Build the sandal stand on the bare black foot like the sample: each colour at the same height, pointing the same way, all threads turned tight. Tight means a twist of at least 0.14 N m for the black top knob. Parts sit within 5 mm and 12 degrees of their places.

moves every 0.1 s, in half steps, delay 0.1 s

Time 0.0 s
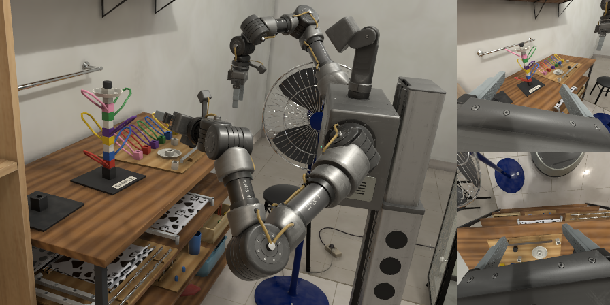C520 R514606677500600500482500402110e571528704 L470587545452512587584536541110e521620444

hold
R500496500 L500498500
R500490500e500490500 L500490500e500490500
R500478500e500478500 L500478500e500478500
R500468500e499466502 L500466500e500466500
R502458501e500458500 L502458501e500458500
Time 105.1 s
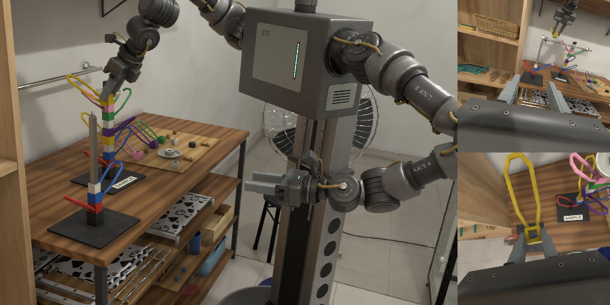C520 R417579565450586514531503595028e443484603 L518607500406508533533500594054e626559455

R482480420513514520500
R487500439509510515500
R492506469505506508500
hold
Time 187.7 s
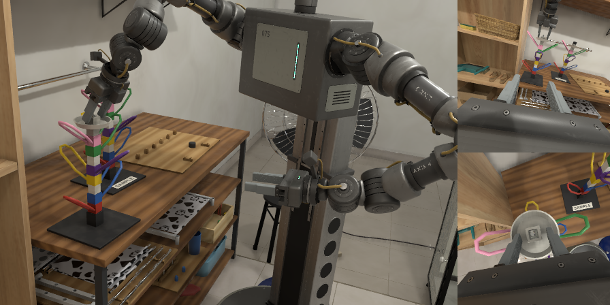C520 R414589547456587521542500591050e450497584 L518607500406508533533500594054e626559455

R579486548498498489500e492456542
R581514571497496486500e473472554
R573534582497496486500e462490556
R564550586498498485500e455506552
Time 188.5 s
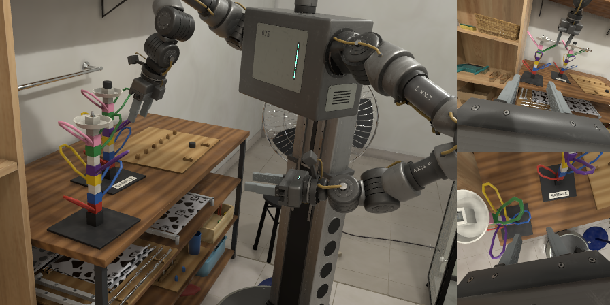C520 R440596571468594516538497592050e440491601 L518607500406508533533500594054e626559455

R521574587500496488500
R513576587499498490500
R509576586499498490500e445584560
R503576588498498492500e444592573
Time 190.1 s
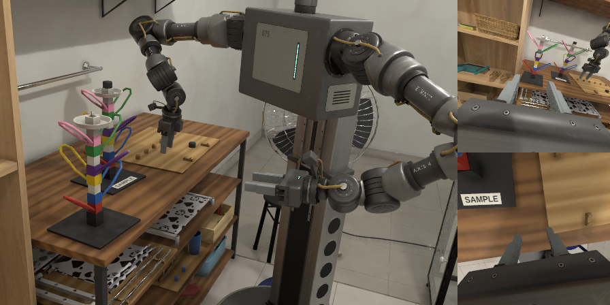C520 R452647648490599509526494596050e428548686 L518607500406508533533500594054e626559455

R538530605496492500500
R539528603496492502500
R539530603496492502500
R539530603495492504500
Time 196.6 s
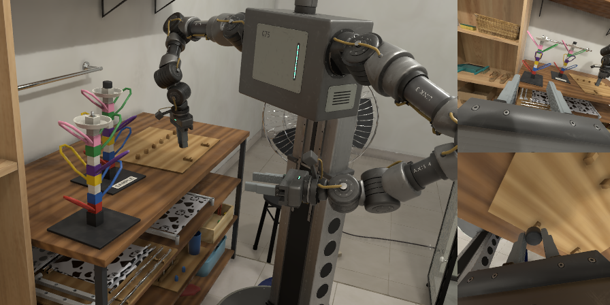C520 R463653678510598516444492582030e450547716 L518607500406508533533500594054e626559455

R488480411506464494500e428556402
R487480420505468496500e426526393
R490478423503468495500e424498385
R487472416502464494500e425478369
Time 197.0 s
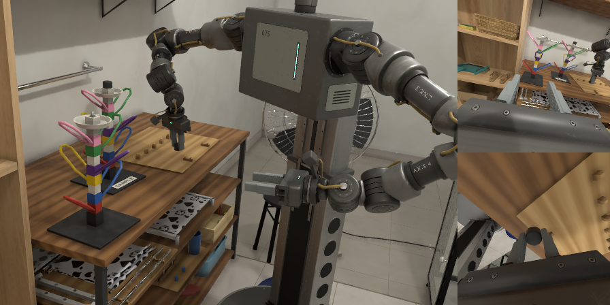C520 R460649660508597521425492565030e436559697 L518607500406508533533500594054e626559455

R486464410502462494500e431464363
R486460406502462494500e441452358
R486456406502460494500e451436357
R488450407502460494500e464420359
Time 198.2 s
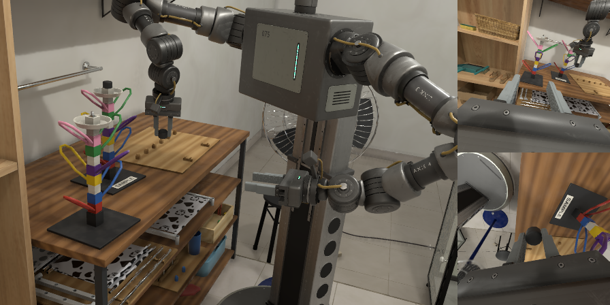C520 R452617605497597524401500488030e421516625 L518607500406508533533500594054e626559455

R471424415495462497500
R465426418493464496500
R458428421492464495500
R452430422492466495500
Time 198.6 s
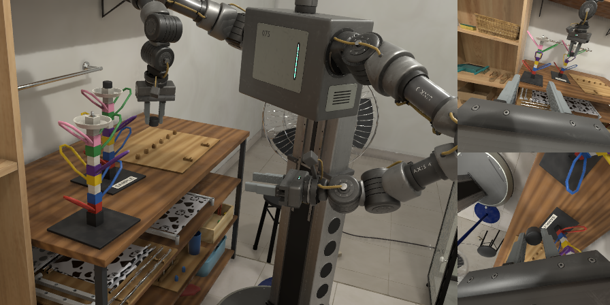C520 R446602587493598520407501463030e427502620 L518607500406508533533500594054e626559455

R448434422492466495500
R442438420490466494500
R435446420491464492500e519474481
R428456423491464492500e520482472
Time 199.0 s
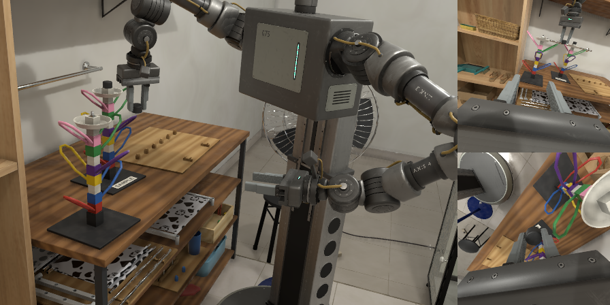C520 R436588571494599512419503441030e430495618 L518607500406508533533500594054e626559455

R424466423490464494500e519492462
R422478424490466494500e515506455
R427490432489470495500
R440502445490476496500
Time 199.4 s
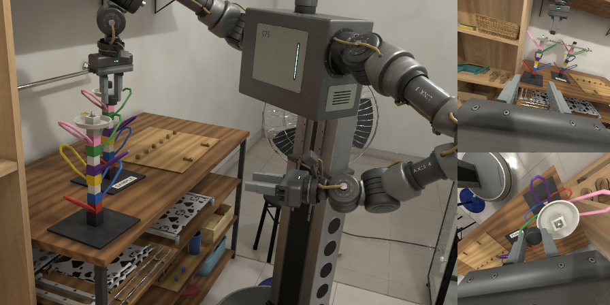C520 R421580555498600505436503423030e434493611 L518607500406508533533500594054e626559455

R460506465494484498500
R481504485497492501500
hold
hold
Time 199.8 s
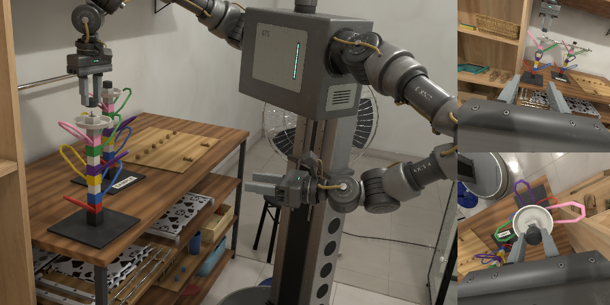C520 R412581547500600500446500416030e436496604 L518607499406508533533500594054e626559455

hold
R503506499
R506510499
R507512500
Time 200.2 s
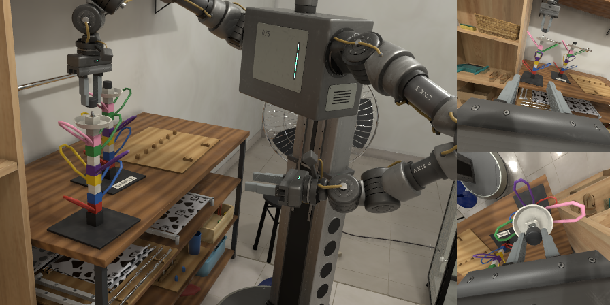C520 R412581547500600500446500416030e436496604 L518607500406508533533500594054e626559455

R504512500
R502512501
R500512500
R500512500
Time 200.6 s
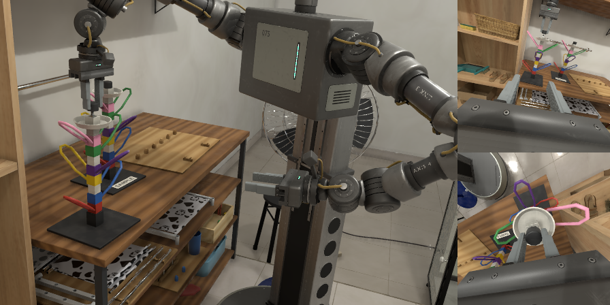C520 R413583547500600500446500416030e435497604 L518607500406508533533500594054e626559455

R500512500
hold
R499512502501500498500
hold
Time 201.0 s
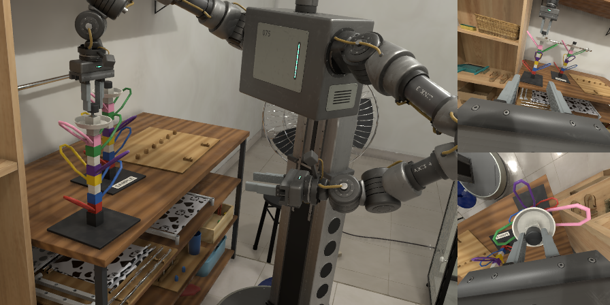C520 R413584547499600500446499416030e435498604 L519607500406507533533500594054e626559455

hold
hold
R500506500
R499500502
R497498501
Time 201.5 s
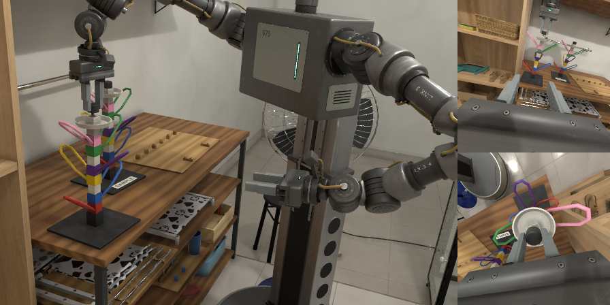C520 R413584547500600500446500416030e435498604 L519607500406507533533500594054e626559455

R497496501
R499498502
R502504501
R502510501
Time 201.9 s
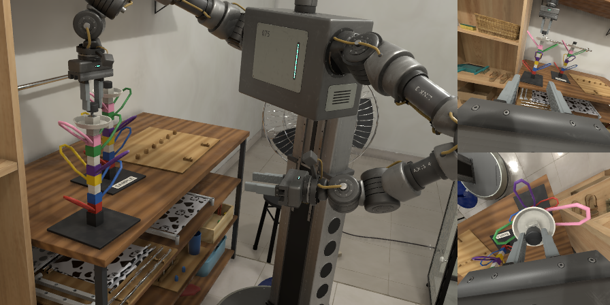C520 R413584547500600500446500416030e435497604 L518607500406508533533500594054e626559455

R500510500
R499512502
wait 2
R497506501
R497500501
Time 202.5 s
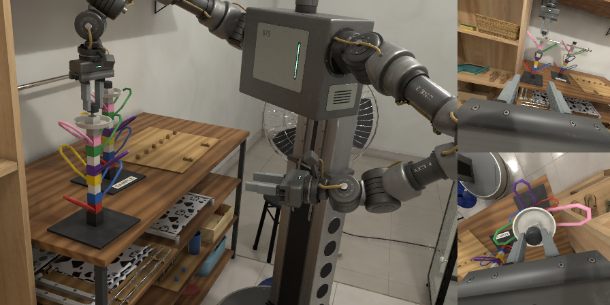C520 R413584547499600500446500416030e435498604 L519607500406507533533500594054e626559455

R497498501
R499496502
R500498500
R502504501
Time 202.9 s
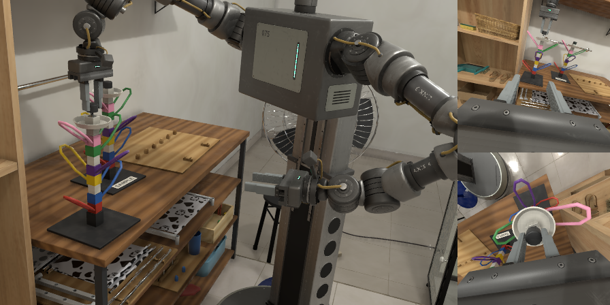C520 R413584547500600500446500416030e435497604 L518607500406508533533500594054e626559455

R500510500
R500510500
R500506500
R500502500
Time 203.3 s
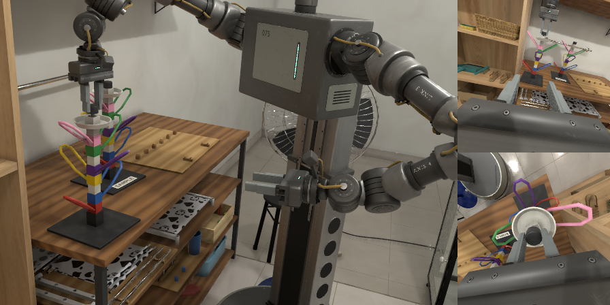C520 R413585547500600500446500416030e435498604 L518607500406508533533500594054e626559455

hold
hold
hold
R499502502500516500504
R499502502500536500500
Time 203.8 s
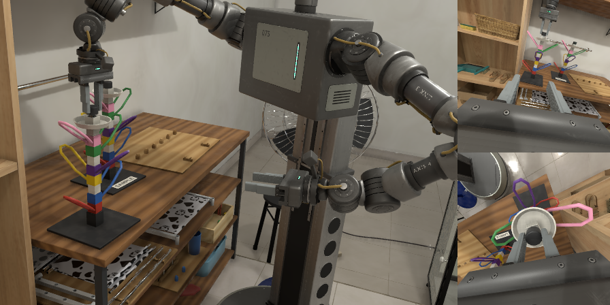C520 R413586547500600500446500416030e434499604 L518607500406508533533500594054e626559455

R502502501500568500500
R502502501500596500500
R500502500501612498500e494518498
R499502502501614498500e499506497
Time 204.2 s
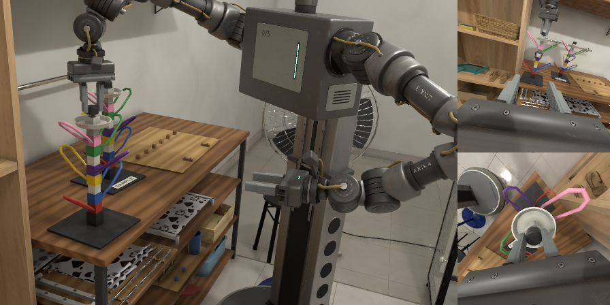C520 R413586547500600500416500446030e433501605 L518607500406508533533500594054e626559455

R502502501501614498500
R502502501500614500500e500498500
R502502501501614498500
R502502501501614498500e502498497
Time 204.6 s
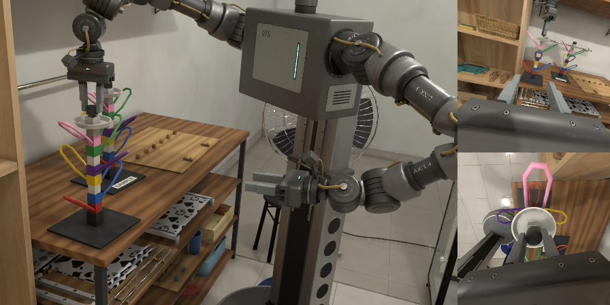C520 R413586547500600500403500524031e432502605 L518607500406508533533500594054e626559455

R502502501501614498500e501500498
R502502501501614498500e500500500
R500502500500614500500e500500500
R500502500500614500500e500500500
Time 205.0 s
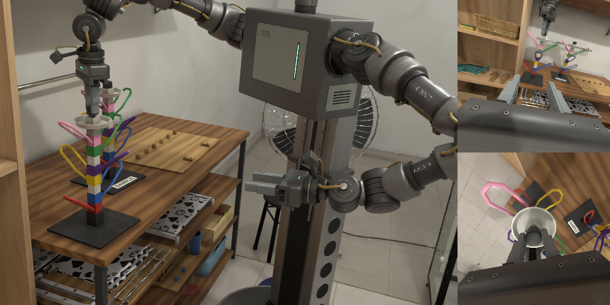C520 R413586547501600500450500587031e433502605 L518607500406508533533500594054e626559455

R500502500500614500500e500502500
R500502500501614498500e500502500
R500502500501614498500e499504497
R500502500500614500500e500498500
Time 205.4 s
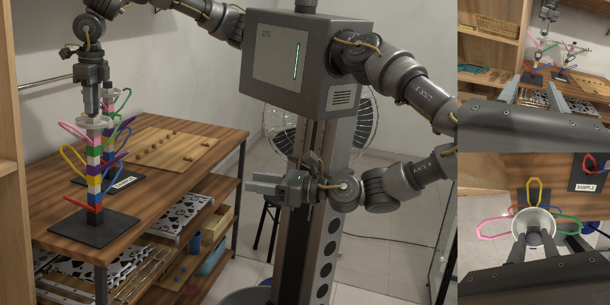C520 R413586547501600500528500596031e433502605 L518607500406508533533500594054e626559455

R502502501500614500500
R502502501501614498500e500502500
R499500502501614498500e502498497
R499500502501614498500e501498498
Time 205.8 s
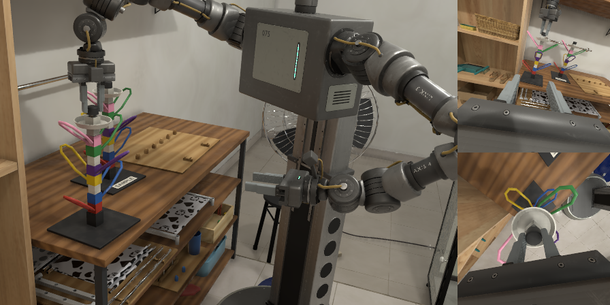C520 R413586547500600499589500546031e432503605 L518607500406508533533500594054e626559455

R500500500501616498500e501500498
R502500501501616498500e501500498
R502500501501616498500e501500498
R502500501501614498500e498506499
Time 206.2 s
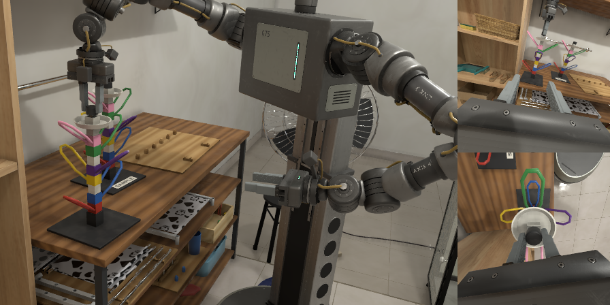C520 R413586547500600500595500468031e432502605 L518607500406508533533500594054e626559455

R500500500501614498500e501504498
R500500500501606498500
R500500500500570500500
R502500501500528500500
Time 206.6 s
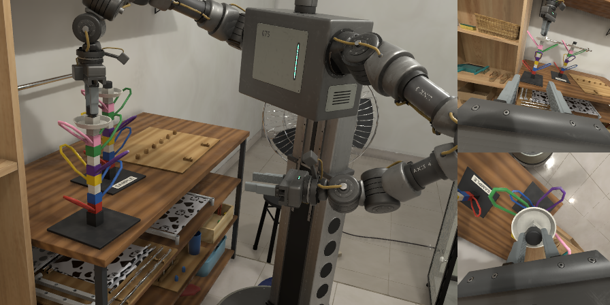C520 R413586547500600500544500410031e432503604 L518607500406508533533500594054e626559455

hold
hold
R500500500500500500512
hold
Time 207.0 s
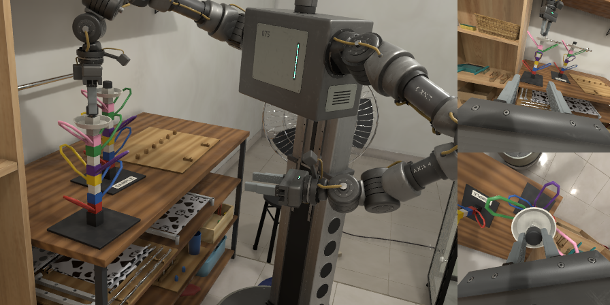C520 R413586547500600500532500405031e432504605 L518607500406508533533500594054e626559455

hold
hold
R500500500500492500500
R500500500500454500500e505486503
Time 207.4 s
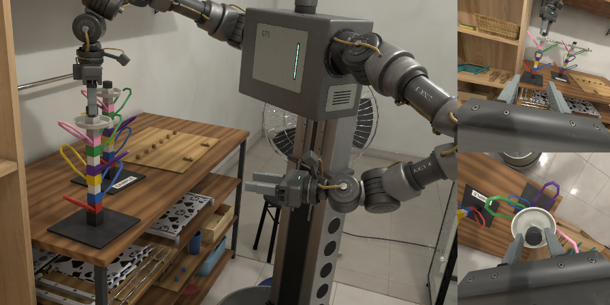C520 R413586547500600500532500405043e432504605 L518607500406508533533500594054e626559455

R500500500500412500500
R502498501500388500500
R502498501500382500500e512474500
R500500500500382500500
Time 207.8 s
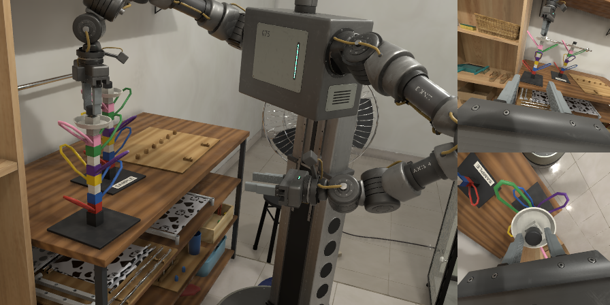C520 R413586547500600500574500433043e433501604 L518607500406508533533500594054e626559455

R500500500498384499500e507486500
R500500500498384499500e501498503
R499498502499382502500e499500502
R499500502499382502500e500500500
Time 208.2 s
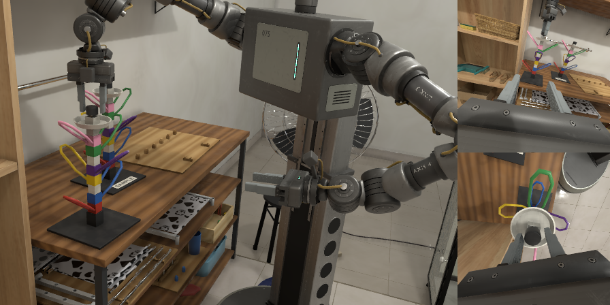C520 R413586547501600500600499510043e435498604 L518607500406508533533500594054e626559455

R500500500500382500500e498504499
R500500500500382500500
R500500500500382500500e501498498
R500500500500382500500e500502500
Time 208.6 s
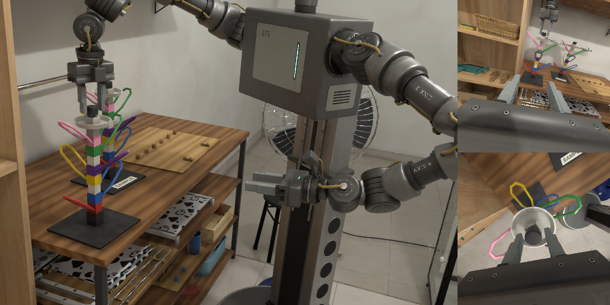C520 R413586547501600500560500580043e435498604 L518607500406508533533500594054e626559455

R500500500500382500500e497508501
R499500502500382500500
R499500502500382500500e502498501
R500498500500382500500e499502502
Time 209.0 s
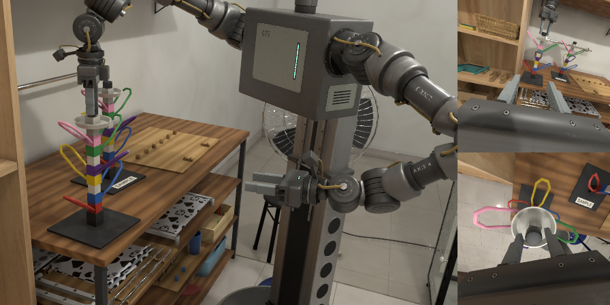C520 R413586547501600500481500598043e435498604 L518607500406508533533500594054e626559455

R500500500500382500500
R500500500500382500500e502498501
R500500500500384500500e499502502
R502500501498384499500
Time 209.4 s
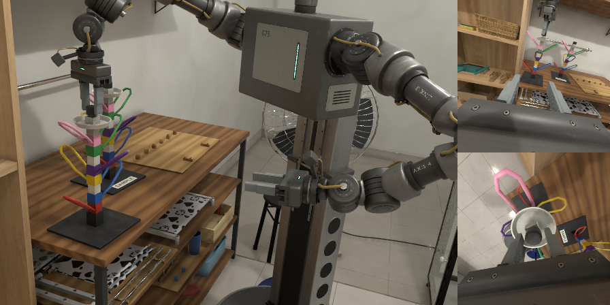C520 R413586547500600501414500552043e435498603 L518607500406508533533500594054e626559455

R500500500498382499500e499498502
R500498500500382500500e497506501
R500500500500382500500
R500500500500382500500e502498501
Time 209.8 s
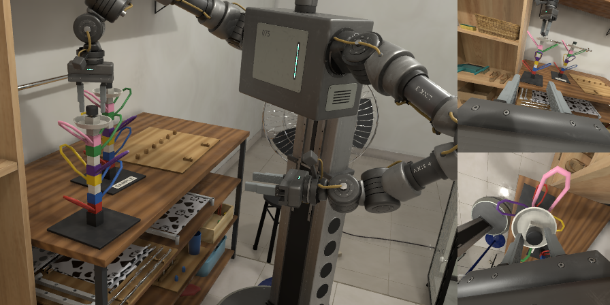C520 R413586547500600500404501472043e435498604 L518607500406508533533500594054e626559455

R500500500500382500500
R500500500500382500500
R499498502500388500500
R502498501500428500500
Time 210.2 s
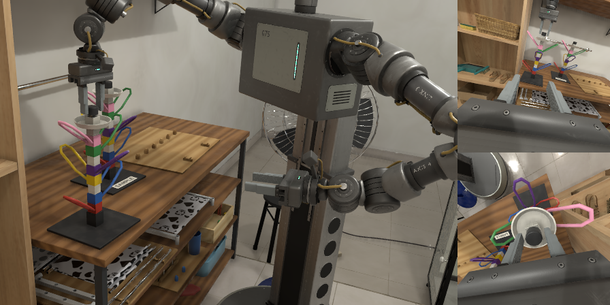C520 R413586547500600500456500410043e436496603 L518607500406508533533500594054e626559455

R502500501500472500500
hold
hold
R499500502500500500494
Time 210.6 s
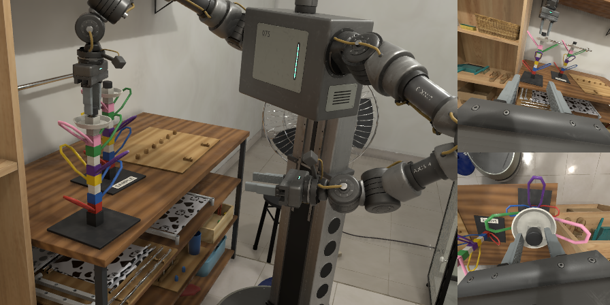C520 R413586547500600500487500401043e437494603 L518607500406508533533500594054e626559455

hold
hold
R500500500500502500494
hold
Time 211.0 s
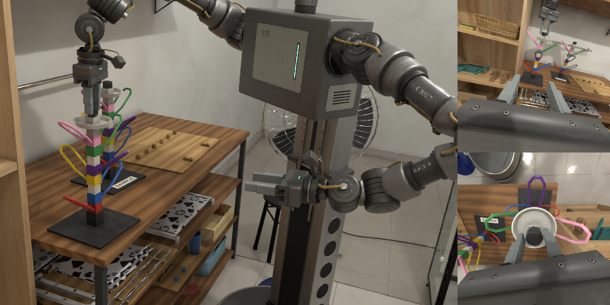C520 R413586548500600500487500401037e437494603 L518607500406508533533500594054e626559455

R500500500500500500494
hold
hold
R500500500500502500500
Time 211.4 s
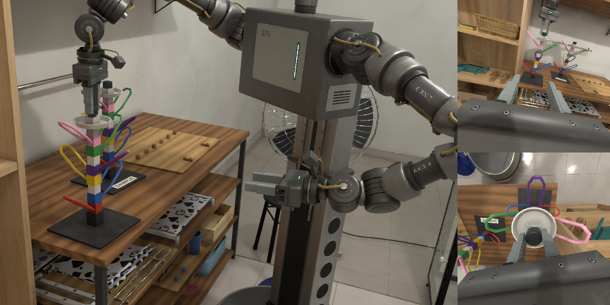C520 R413586547500600500487500401031e437494603 L518607500406508533533500594054e626559455

R500500500500516500500
R500502500500536500500
R500502500500568500500
R500502500500598500500
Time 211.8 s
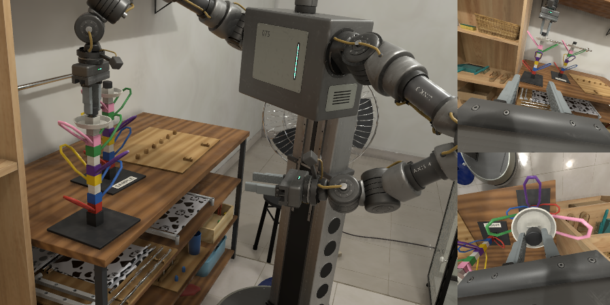C520 R413586547500600501470500405031e437495603 L518607500406508533533500594054e626559455

R499502502500614500500
R499502502500616500500
R499502502500616500500
R500502500500618500500
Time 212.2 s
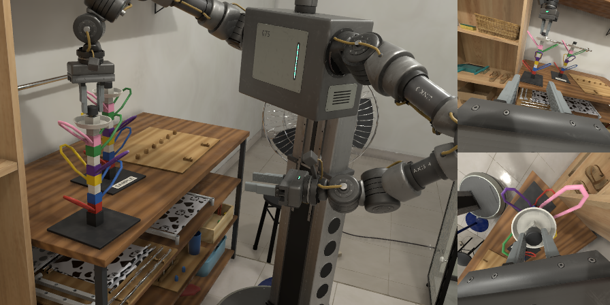C520 R413586547500600500411500454031e434499604 L518607500406508533533500594054e626559455

R502502501500618500500e494512501
R500502500500616500500e500500500
R501502503500616500500e499500497
R499502502500616500500e498502499
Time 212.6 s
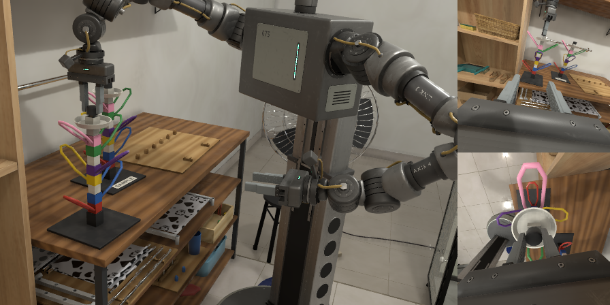C520 R413586547500600500406500533031e433502604 L518607500406508533533500594054e626559455

R500502500501616498500e500500500
R500502500501616498500
R502502501500618500500e500500500
R500502500500616500500
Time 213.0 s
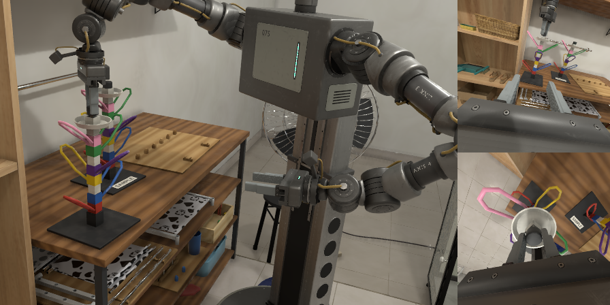C520 R413586547501600500461500592031e432503604 L518607500406508533533500594054e626559455

R502500501500616500500e501498498
R500500500501616498500e501498498
R499500502501616498500e501498498
R500500500501618498500e501500498
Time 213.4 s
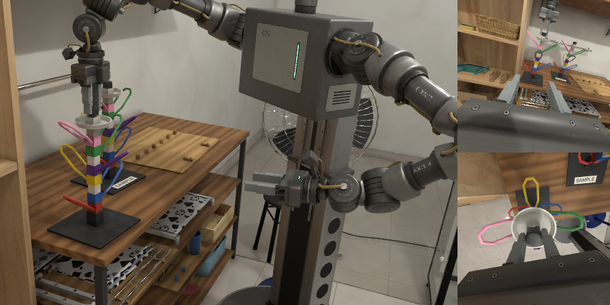C520 R413586547501600499540500592031e432502605 L518607500406508533533500594054e626559455

R502500501501618498500e500500500
R502500501501618498500e501500498
R502500501501616498500e501500498
R502500501501616498500e502498497
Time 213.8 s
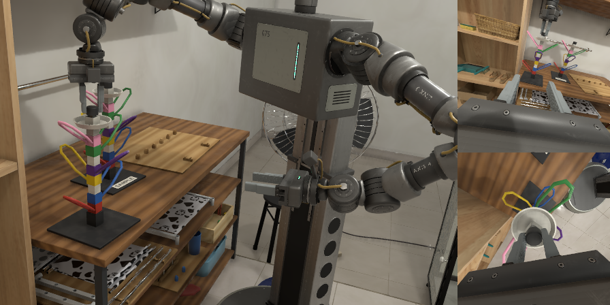C520 R413586547500600499595500532031e432502605 L518607500406508533533500594054e626559455

R502500501501616498500e502498497
R502500501501618498500e502500497
R502500501501616498500e499504497
R500500500501616498500e497508501
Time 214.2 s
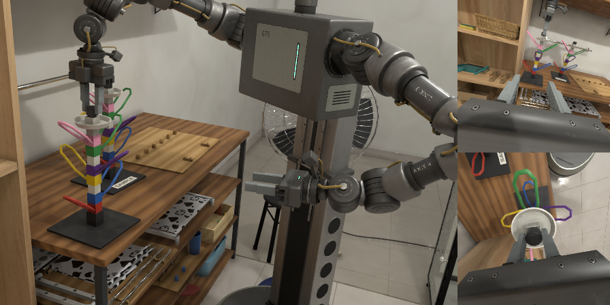C520 R413586547499600500588500452031e432502605 L518607500406508533533500594054e626559455

R500500500500616500500e498506499
R500500500500610500500
R500500500498572499500
R499500502498530499500
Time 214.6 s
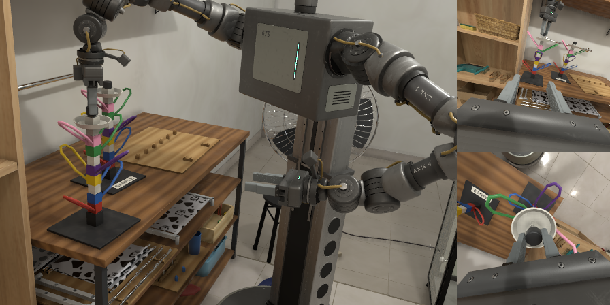C520 R413586547500600500530500405031e432504605 L518607500406508533533500594054e626559455

hold
R502500501500500500500
hold
R500500500500500500511
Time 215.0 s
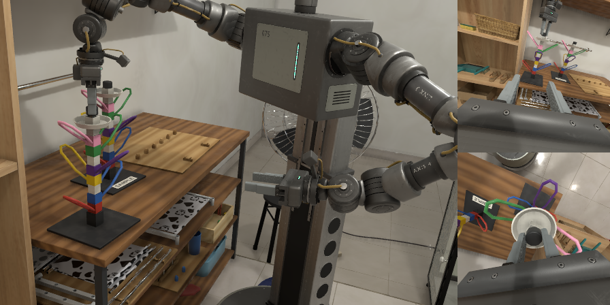C520 R413586548500600500524500403031e431505605 L518607500406508533533500594054e626559455

hold
hold
hold
hold
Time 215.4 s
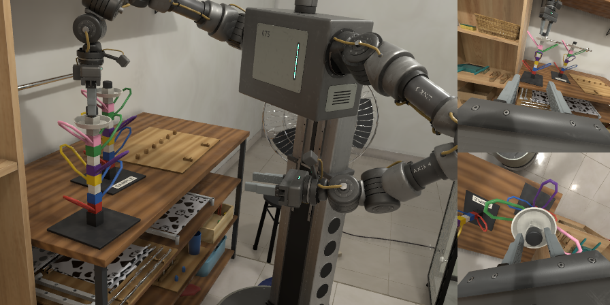C520 R413586548500600500524500403042e431505605 L518607500406508533533500594054e626559455

hold
R500500500500476500500
R500500500500434500500e508482498
R500498500500402500500
R502498501500390500500
